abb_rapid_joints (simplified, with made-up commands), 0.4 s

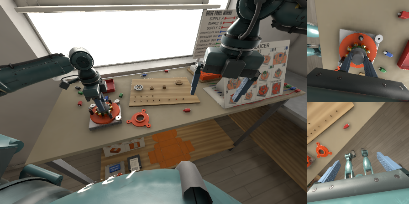R joints 115 30 -92 102 -66 96 -107, 408 -86 219, 0 0 -100, 0 -100 0, 110. L joints 84 74 -80 115 90 -94 -21, 394 338 76, 0 0 -100, 89 46 0, 35. Torso joints 394. Base. Camera 109 22 427, 71 19 -68, 26 -97 0
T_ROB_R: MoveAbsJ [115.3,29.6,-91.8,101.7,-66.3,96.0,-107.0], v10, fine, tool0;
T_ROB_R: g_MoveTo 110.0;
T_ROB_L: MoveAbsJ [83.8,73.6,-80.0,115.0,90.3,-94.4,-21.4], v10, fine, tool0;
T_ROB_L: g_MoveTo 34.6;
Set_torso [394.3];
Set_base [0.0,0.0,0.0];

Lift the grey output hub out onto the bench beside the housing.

T_ROB_L: MoveAbsJ [85.7,73.3,-78.3,114.7,92.2,-97.3,-21.3], v60, fine, tool0;
T_ROB_L: g_MoveTo 28.7;
Set_base [0.0,-0.1,0.0];
